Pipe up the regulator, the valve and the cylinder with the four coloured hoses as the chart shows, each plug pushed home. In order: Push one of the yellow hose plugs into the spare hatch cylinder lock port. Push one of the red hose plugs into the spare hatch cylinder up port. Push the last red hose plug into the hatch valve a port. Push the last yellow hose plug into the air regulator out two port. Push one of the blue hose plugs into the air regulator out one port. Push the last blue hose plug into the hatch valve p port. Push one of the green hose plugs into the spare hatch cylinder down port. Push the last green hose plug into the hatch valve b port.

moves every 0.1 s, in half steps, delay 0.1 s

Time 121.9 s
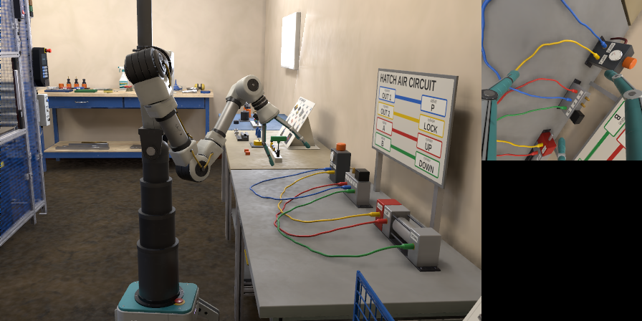C513 R550586684560580505580440506175t500404700i584548700m417548700e458597648

hold
hold
hold
hold
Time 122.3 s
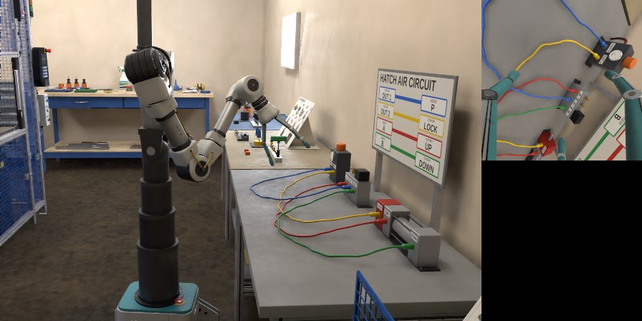C513 R550586684560580505580440506175t500404700i584548700m417548700e458597648

done
